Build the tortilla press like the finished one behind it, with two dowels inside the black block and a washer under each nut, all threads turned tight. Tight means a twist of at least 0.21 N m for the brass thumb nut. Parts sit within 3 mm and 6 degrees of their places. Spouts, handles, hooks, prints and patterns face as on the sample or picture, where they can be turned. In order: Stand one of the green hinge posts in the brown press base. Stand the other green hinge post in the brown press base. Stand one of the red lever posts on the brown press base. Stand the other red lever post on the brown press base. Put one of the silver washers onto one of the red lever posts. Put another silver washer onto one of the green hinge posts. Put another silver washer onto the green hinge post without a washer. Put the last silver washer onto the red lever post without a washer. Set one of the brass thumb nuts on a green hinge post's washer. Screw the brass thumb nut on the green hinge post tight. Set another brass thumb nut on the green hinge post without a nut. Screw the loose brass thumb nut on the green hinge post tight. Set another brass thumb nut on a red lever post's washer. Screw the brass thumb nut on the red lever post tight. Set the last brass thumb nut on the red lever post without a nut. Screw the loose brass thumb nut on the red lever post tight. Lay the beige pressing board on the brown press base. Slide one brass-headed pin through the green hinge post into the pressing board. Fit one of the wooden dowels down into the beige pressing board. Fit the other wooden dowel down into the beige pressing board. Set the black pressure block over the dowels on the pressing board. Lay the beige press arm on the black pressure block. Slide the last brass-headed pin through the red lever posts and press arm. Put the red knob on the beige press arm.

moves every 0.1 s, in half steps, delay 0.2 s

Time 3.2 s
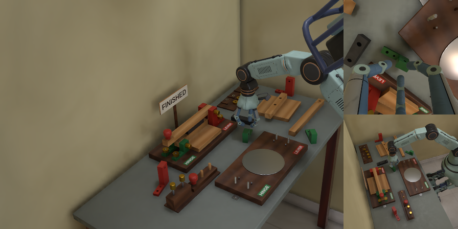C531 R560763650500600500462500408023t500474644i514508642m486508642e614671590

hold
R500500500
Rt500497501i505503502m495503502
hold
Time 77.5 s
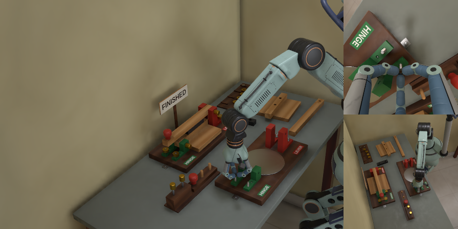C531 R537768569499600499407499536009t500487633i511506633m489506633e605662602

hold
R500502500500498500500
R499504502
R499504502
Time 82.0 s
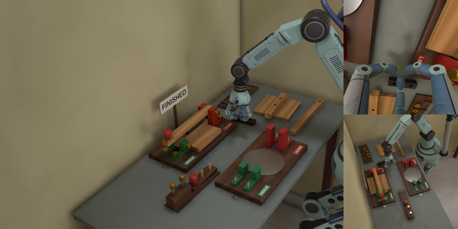C531 R554762665495600499443498582018t500482633i514508633m485508632e622651639

R522510618502528504500
R522510618503528502500
R522508618502528501500
R522508618502528501500
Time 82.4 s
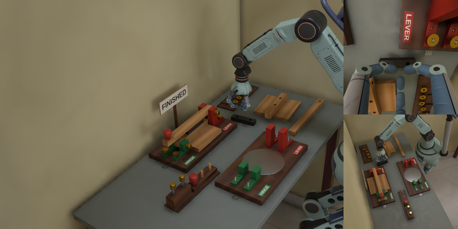C531 R558764691493600500463497593018t500482633i514508633m485508632e620655649

R520510617502526501500
R520510617503526502500
R520510617503524502500
R521508616502522501500
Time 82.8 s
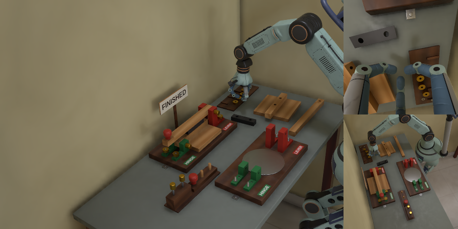C531 R563766718493600502483497598018t500482633i514508633m485508632e619664663

R522510618502520501500
R521510613503518502500
R519508607502516501500
R518508599502514501500
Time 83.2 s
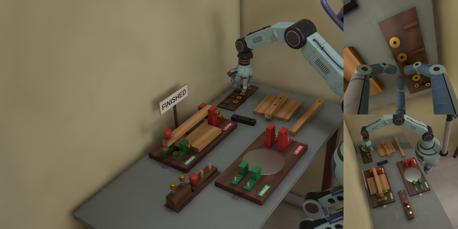C531 R567768744492600503499497600018t500482633i514508633m485508632e619677677

R516510591502512501500
R513510577502508501500
R509512560502506501500
R506520542
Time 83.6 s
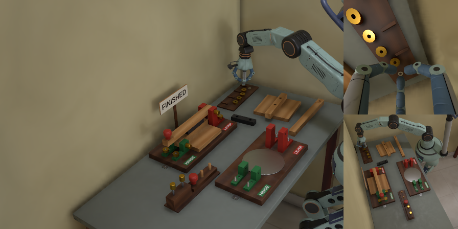C531 R571770765492600504509497599018t500482633i514508633m485508632e621697690

R502526523
R499520509
R499508502
R500502500
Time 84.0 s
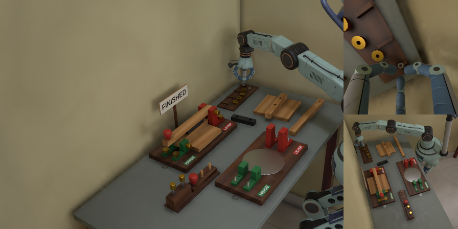C531 R572774773492600505512496599018t500482633i514508633m485508632e621709695

hold
hold
hold
hold
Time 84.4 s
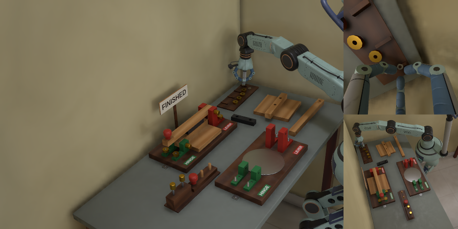C531 R572775773492600505511496599018t500482633i514508633m485508632e621709695

R500510500502502501500
R501520498
R501522498
R500522500
R500518500
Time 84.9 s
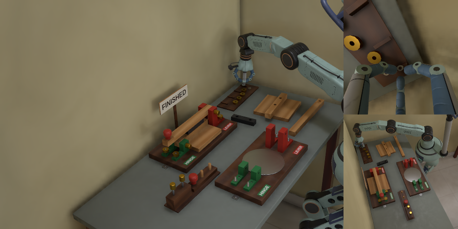C531 R572777772492599506512495599018t500482633i514508633m485508632e621707695

R500512500
R500506500
hold
hold
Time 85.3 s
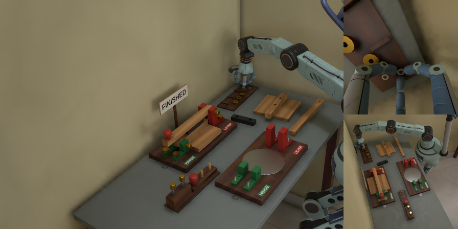C531 R572781773492599506512495599018t500482633i514508632m485508632e621708695

Rt500506499i496498500m504498500
hold
Rm504498500
Rt500504500i499499501m504498500
Rt500501499i498499499m502499498
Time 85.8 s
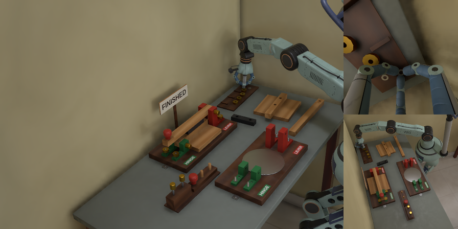C531 R572781773492599506512495599011t500487633i512507632m488507633e621708695

Rt500502498i495497497m504497497
R499498502i495497496
R500488500
R500478500i496498497
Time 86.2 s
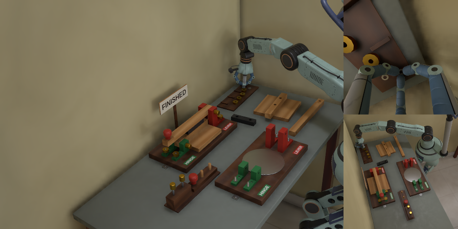C531 R572781773492600506512495599009t500488632i511506632m489507632e621708695

R500470500i497499498m503498498
R500476500t500502499i498499499m502499498
R500488500
hold
